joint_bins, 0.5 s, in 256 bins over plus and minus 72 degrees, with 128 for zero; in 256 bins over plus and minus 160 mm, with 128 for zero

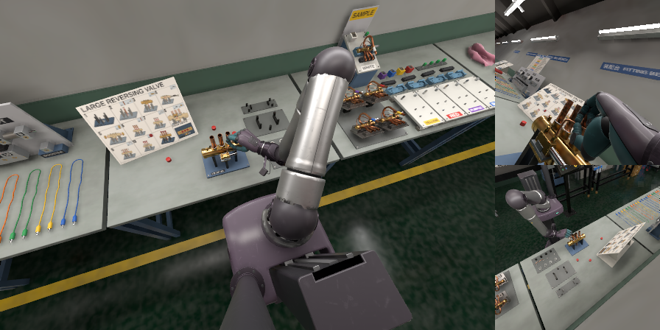R joints 34 60 9 126 -78 -86 -3, 443 79 172, 49 65 -58, 42 40 81, 0, tips 18 38 106, 19 51 108, 6 45 63, -11 43 56, -22 41 51. Torso joints 812. Base. Camera 3 134 822, 44 -14 -89, -30 -95 0

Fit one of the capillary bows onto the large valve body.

128 129 128 127 128 128 128 0 128 126 129 128 129 128 128 128 128 128 128 128 128 128 128 128 128 128 128
